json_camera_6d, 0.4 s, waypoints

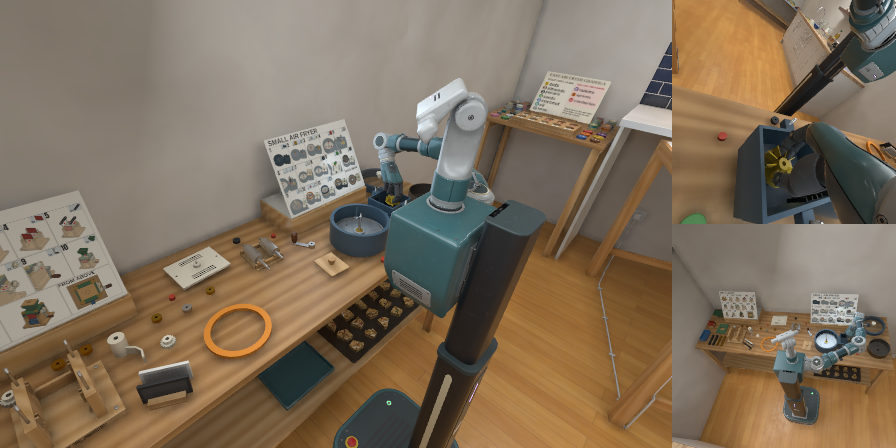R 232 -111 1443, -3 84 55, 27 53 -80, 23, tips 15 33 126, 24 71 126, 7 72 126, -10 43 56, -22 41 51. Base. Camera 815, 5 -83 -55
{"arm": {"position": [0.232, -0.111, 1.443], "rotation": [0.961, -0.123, 0.248, 0.274, 0.535, -0.799], "gripper": 0.023, "thumb": [0.015, 0.033, 0.126], "index": [0.024, 0.071, 0.126], "middle": [0.007, 0.072, 0.126], "ring": [-0.010, 0.043, 0.056], "little": [-0.022, 0.041, 0.051]}, "base": [0.000, 0.000, 0.000]}

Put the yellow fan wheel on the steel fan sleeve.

{"arm": {"position": [0.232, -0.102, 1.449], "rotation": [0.960, -0.122, 0.252, 0.277, 0.536, -0.797], "gripper": 0.009, "thumb": [0.016, 0.047, 0.122], "index": [0.023, 0.063, 0.124], "middle": [0.006, 0.066, 0.124], "ring": [-0.010, 0.043, 0.056], "little": [-0.021, 0.041, 0.051]}, "base": [-0.001, 0.000, 0.000]}
